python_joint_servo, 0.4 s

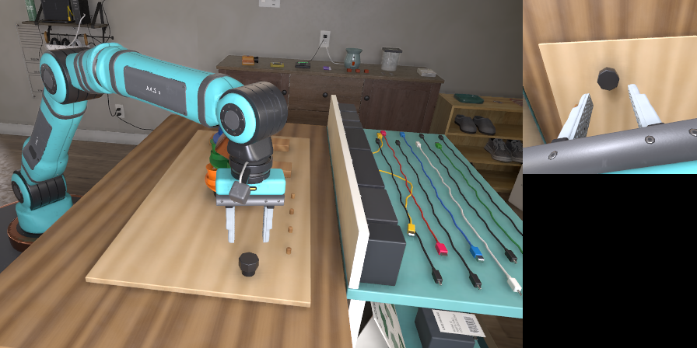R joints 38 37 53 0 89 -133, 805 -588 93, 0 1 -100, -100 -8 0, 50. Camera 820 -1137 492, 0 89 -45, 100 2 4
arm.servo_j([0.670, 0.651, 0.933, 0.006, 1.557, -2.326])
arm.gripper.move(0.050)

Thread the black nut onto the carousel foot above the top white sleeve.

arm.servo_j([0.673, 0.656, 0.937, 0.005, 1.547, -2.330])
